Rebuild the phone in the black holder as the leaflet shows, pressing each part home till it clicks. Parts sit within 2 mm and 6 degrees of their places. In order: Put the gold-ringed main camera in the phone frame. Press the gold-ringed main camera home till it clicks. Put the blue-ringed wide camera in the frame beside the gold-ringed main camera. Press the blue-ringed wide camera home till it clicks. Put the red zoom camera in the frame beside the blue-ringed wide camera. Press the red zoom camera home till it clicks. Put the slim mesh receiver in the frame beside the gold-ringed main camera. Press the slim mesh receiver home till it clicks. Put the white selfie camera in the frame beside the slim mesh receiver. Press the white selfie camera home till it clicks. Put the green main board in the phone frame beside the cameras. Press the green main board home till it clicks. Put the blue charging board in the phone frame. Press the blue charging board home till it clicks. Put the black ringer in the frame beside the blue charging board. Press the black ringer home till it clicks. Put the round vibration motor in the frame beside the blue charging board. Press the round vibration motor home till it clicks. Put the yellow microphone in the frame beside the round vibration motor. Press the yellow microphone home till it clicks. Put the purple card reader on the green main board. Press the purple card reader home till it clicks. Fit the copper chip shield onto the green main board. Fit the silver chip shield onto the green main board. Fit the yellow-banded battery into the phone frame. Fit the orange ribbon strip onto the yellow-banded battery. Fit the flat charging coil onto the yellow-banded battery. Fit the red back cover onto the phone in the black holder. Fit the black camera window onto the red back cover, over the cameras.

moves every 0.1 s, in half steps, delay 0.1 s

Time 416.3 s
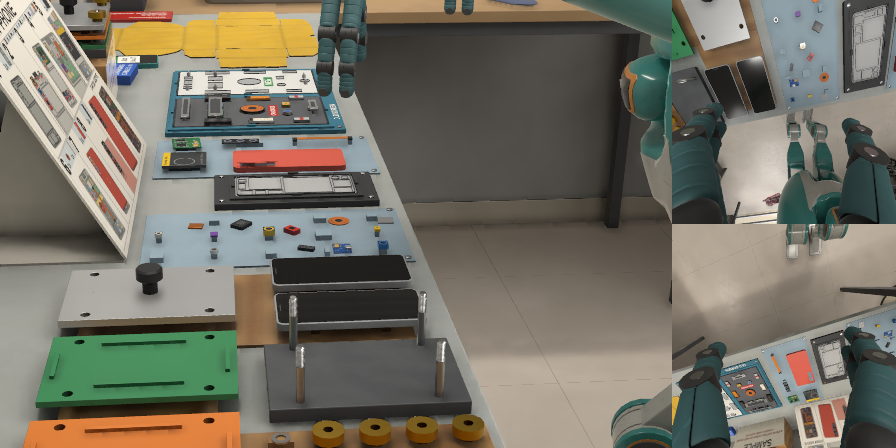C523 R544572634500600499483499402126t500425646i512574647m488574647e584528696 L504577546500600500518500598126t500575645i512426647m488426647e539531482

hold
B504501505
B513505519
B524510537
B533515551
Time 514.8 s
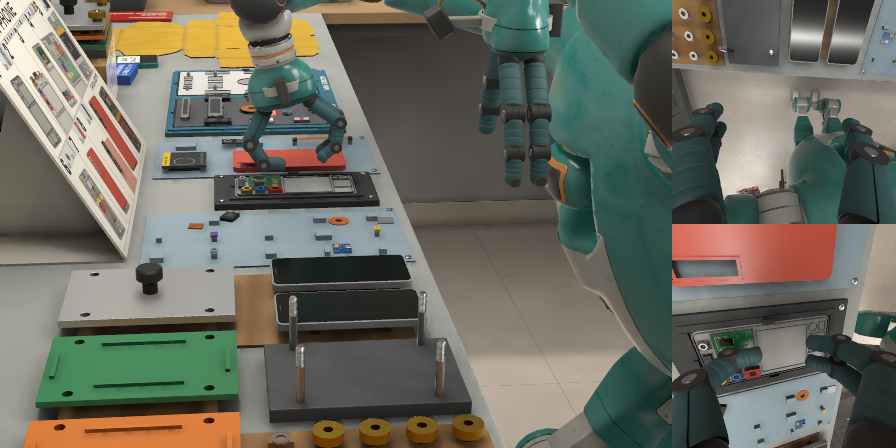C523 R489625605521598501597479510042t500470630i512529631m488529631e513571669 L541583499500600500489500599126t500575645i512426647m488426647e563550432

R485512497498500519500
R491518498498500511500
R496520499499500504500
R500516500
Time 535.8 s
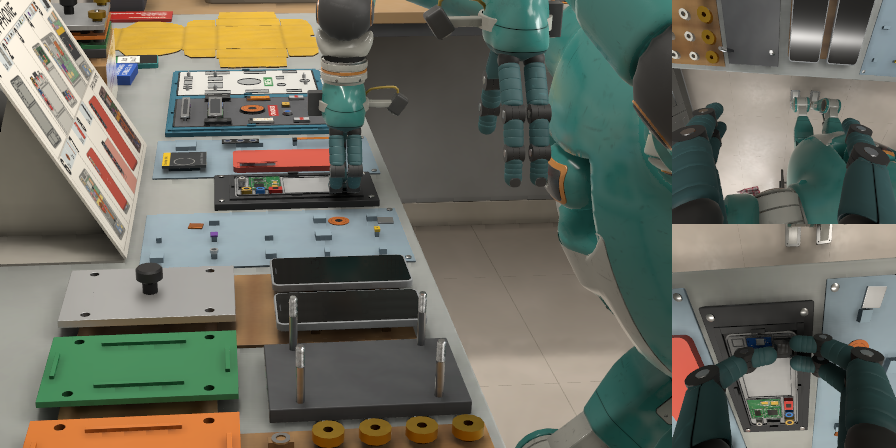C523 R502630596499600499510499401012t500484629i512513630m488513631e516567671 L541583499500600500489500599126t500575645i512426647m488426647e563550432

R498500500t500498500i500502500m500502500
Rt500497500i500503500m500503500
Rt500498500
Rt500499500
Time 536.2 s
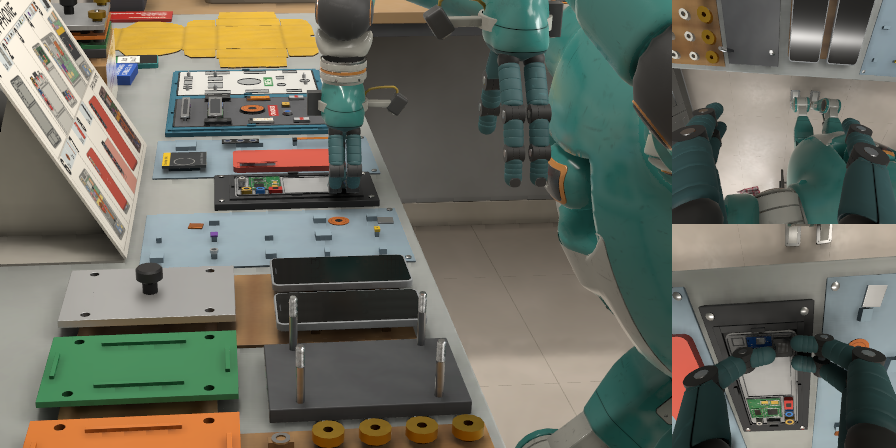C523 R502630597499600499510499401016t500482630i512515631m488515631e516567671 L541583499500600500489500599126t500575645i512426647m488426647e563550432

hold
R500498500
R500494500498500498500
R500488500494500499500
R502490491489500498500
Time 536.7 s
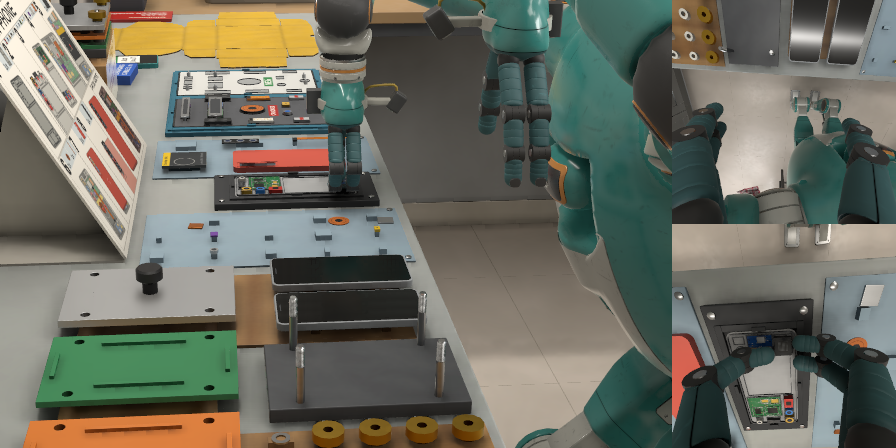C523 R502629596500600498510498401017t500482630i512516631m488516631e516567671 L541583499500600500489500599126t500575645i512426647m488426647e563550432

R507498478485500499500
R507504476487500499500
R503508487
R501512496
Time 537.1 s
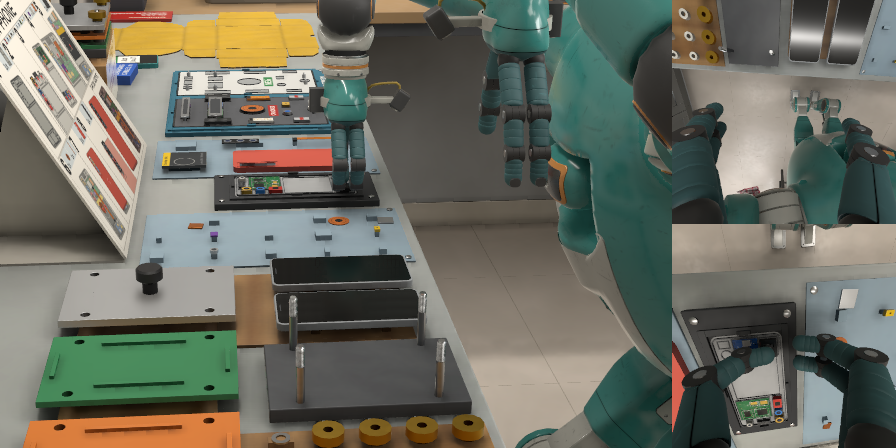C523 R503629592501599489510489401017t500482630i512516631m488516631e517567673 L541583499500600500489500599126t500575645i512426647m488426647e563550432

R500518500
R500522500
R500526498
R500526498t500498504
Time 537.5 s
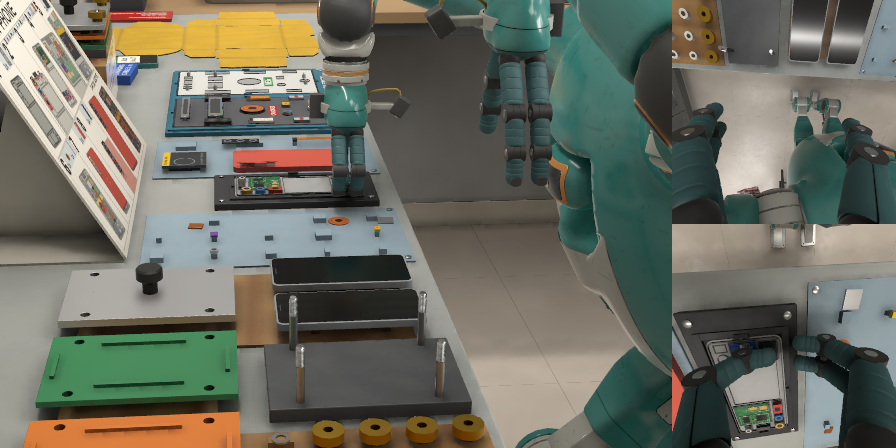C523 R503631593500599489510490401015t500484626i512516631m488516631e517568673 L541583499500600500489500599126t500575645i512426647m488426647e563550432

R501524496t500497506
R501524496
Rt500496508
Rt500496509
Rt500495510
Rt500494511
R501512494t500495507i500499500m500499500
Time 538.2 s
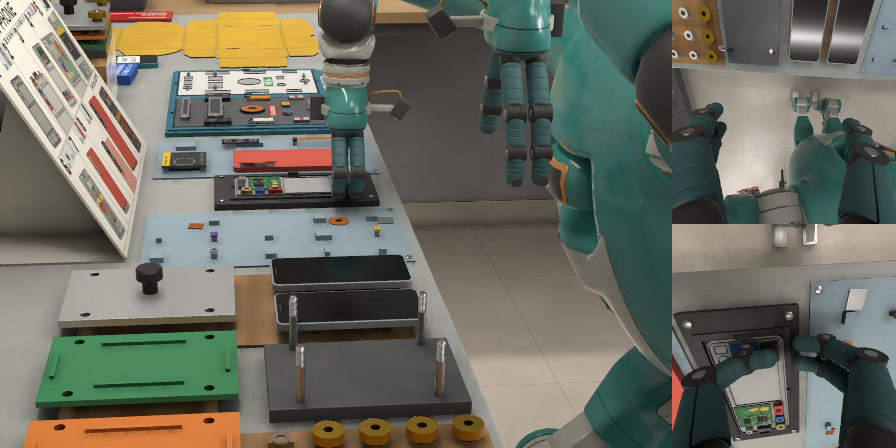C523 R503631593500600490510490401015t500485624i512516631m488516631e517569672 L541583499500600500489500599126t500575645i512426647m488426647e563550432

R501492494t500500503i500496498m500496498
R496480491498502498500t500507498i500491496m500491496
R486474483t500514492i500487493m500487493e490486484
R470476466500504500500t500512494i500490496m500490496e474488465
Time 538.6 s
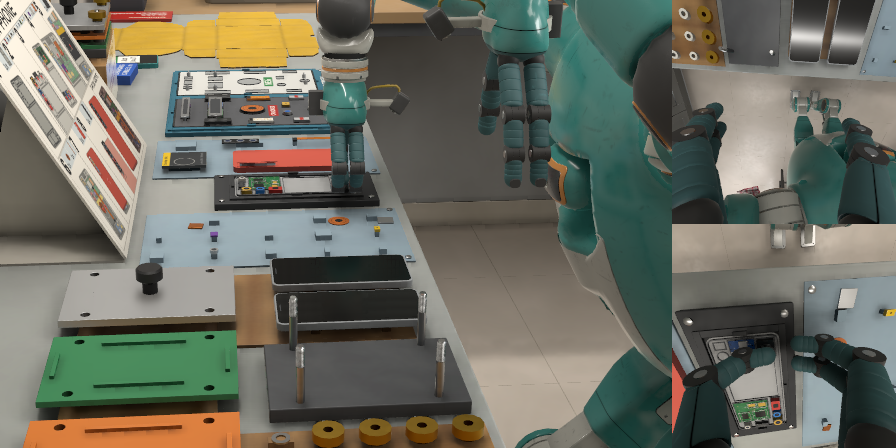C523 R503629592500599490509490401011t500484628i512513629m488513629e516568672 L541583499500600500489500599126t500575645i512426647m488426647e563550432

R453484445504510499500t500495504i500505503m500505503e454498440
R440492431504512501500e446506420
R432496423504512501500e450502413
R431500421504512501500
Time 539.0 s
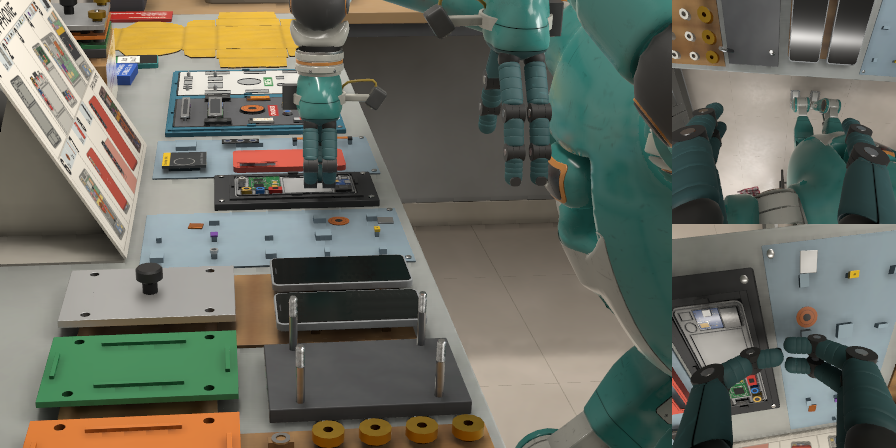C523 R493624581500600492503492400004t500488627i512510629m488510629e507567659 L541583499500600500489500599126t500575645i512426647m488426647e563550432

R431500419504514501500i500502501
R429498419504514501500
R429502419504512501500
R435502426504512501500
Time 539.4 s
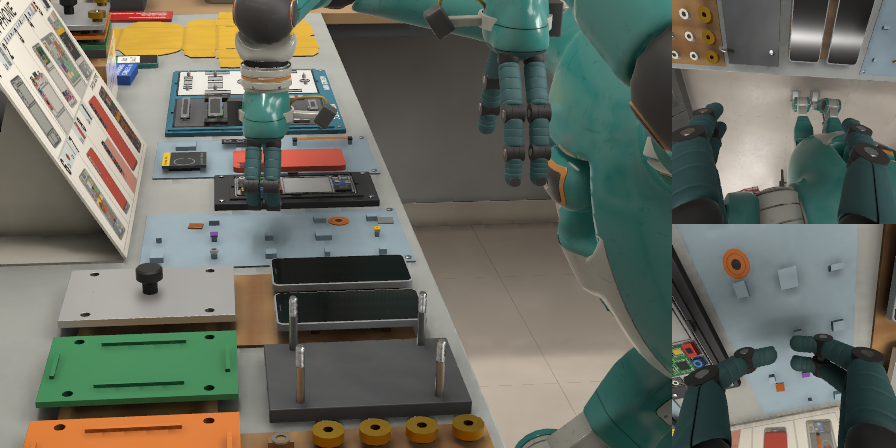C523 R478624563500600495493495400012t500484629i512514630m488514630e498568638 L541583499500600500489500599126t500575645i512426647m488426647e563551432

R443502437504510501500
R457502452502508502500
R470502466502506502500
R481502480
